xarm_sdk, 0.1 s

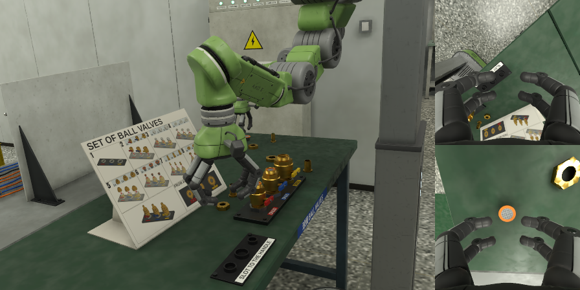R 577 -366 41, -1 0 -100, -8 100 0, 43, tips 19 -31 131, 18 29 130, -18 28 130, -18 -28 130. L 134 641 211, 0 0 -100, 67 74 0, 37, tips 19 27 130, 18 -26 131, -18 -26 130, -18 26 131. Base. Camera -209 1253 532, 47 -83 -29, -88 -47 -8
right.set_servo_cartesian([577.0, -366.4, 41.2, -179.9, -0.3, -175.6])
right.set_gripper_position(293)
right.move_thumb(18.7, -30.7, 131.0)
right.move_index(18.4, 28.8, 130.2)
right.move_middle(-18.4, 28.1, 130.2)
right.move_ring(-18.4, -28.3, 129.9)
left.set_servo_cartesian([134.4, 641.1, 211.0, -179.8, 0.2, 137.8])
left.set_gripper_position(249)
left.move_thumb(18.7, 26.5, 130.4)
left.move_index(18.4, -26.4, 130.6)
left.move_middle(-18.4, -26.2, 130.1)
left.move_ring(-18.4, 26.4, 130.8)
base.move(0.0, 0.0, 0.0)

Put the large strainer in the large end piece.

right.set_servo_cartesian([576.8, -365.9, 20.5, -179.9, -0.1, -175.6])
right.set_gripper_position(282)
right.move_thumb(18.7, -30.7, 130.0)
right.move_index(18.4, 30.8, 131.2)
right.move_middle(-18.4, 30.1, 131.2)
right.move_ring(-18.4, -30.3, 130.9)
left.move_thumb(18.7, 25.7, 130.1)
left.move_index(18.4, -26.5, 130.6)
left.move_middle(-18.4, -26.3, 130.0)
left.move_ring(-18.4, 26.1, 130.7)
base.move(0.1, 0.0, 0.0)
